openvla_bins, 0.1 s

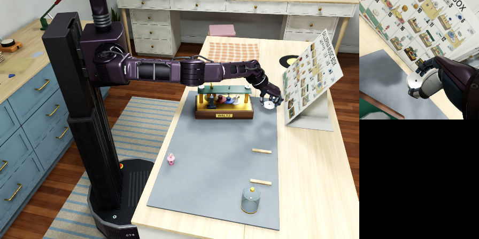R 380 -68 1220, 7 76 64, 100 -1 -10, 40, tips 13 11 104, 20 64 106, 5 64 105, -9 36 47, -18 35 42. Base. Camera 1704, -5 -77 -64

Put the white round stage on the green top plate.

128 127 130 127 128 128 80 128 128 128 128 128 128 128 128 128 128 128 128 128 128 128 128 129 128
